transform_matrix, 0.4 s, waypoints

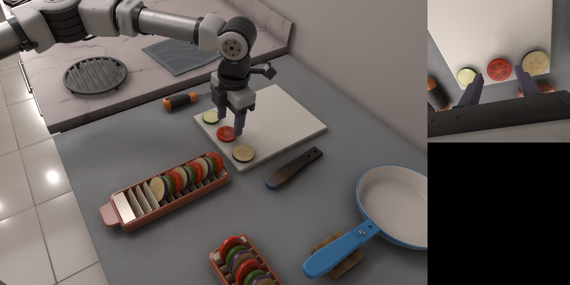R 737 -400 57, 1 0 -100, -37 -93 0, 59. Base. Camera 258 -687 593, 55 38 -74, 60 -80 3
matrix: 0.929 -0.370 0.008 0.737 -0.370 -0.929 -0.001 -0.400 0.008 -0.002 -1.000 0.057; gripper: 0.059
base: 0.000 0.000 0.000

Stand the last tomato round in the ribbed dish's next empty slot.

matrix: 0.929 -0.370 0.009 0.737 -0.370 -0.929 -0.001 -0.399 0.008 -0.003 -1.000 0.030
